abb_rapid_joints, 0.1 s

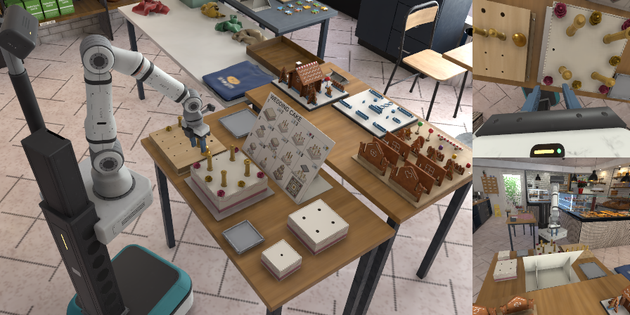R joints 37 1 134 1 40 -29, 341 -208 201, 7 -4 -100, -15 -99 3, 44. Torso joints 495. Base. Camera -712 -1072 1330, 63 41 -66, 55 -84 1
MoveAbsJ [37.0,1.0,134.4,1.0,40.0,-29.3], vmax, fine, tool0;
g_MoveTo 43.8;
Set_torso [495.2];
Set_base [0.0,0.0,0.0];

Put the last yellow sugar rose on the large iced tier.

MoveAbsJ [27.9,1.1,134.6,0.7,40.6,-20.0], vmax, fine, tool0;
